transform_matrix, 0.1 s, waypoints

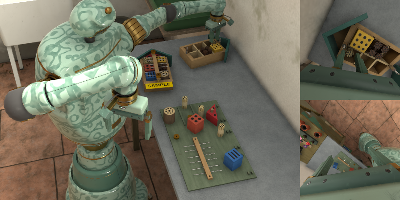R 440 -261 456, -1 0 -100, -96 -26 1, 110. L 176 800 89, 0 0 -100, -29 -96 0, 31. Base. Camera 953 -845 1262, -44 60 -67, 81 58 -2
right matrix: 0.265 -0.964 -0.006 0.440 -0.964 -0.265 0.002 -0.261 -0.003 0.006 -1.000 0.456; gripper: 0.110
left matrix: 0.959 -0.285 -0.003 0.176 -0.285 -0.959 -0.001 0.800 -0.002 0.001 -1.000 0.089; gripper: 0.031
base: 0.000 0.000 0.000

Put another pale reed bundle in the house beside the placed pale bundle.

right matrix: 0.265 -0.964 -0.006 0.440 -0.964 -0.265 0.002 -0.261 -0.004 0.006 -1.000 0.456
left matrix: 0.961 -0.276 0.000 0.187 -0.276 -0.961 -0.006 0.783 0.002 0.006 -1.000 0.118; gripper: 0.042
